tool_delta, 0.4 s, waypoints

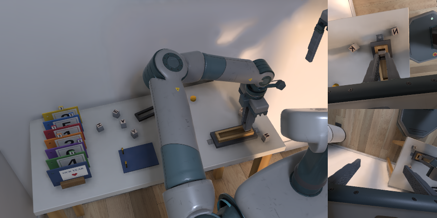R 533 771 918, 0 100 0, -90 0 -43, 128. L 290 1021 808, 0 100 0, 27 0 -96, 19. Base. Camera 1083, -1 76 66, 100 1 0

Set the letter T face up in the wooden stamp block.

R500500500 L503499511500500500483 B500500500
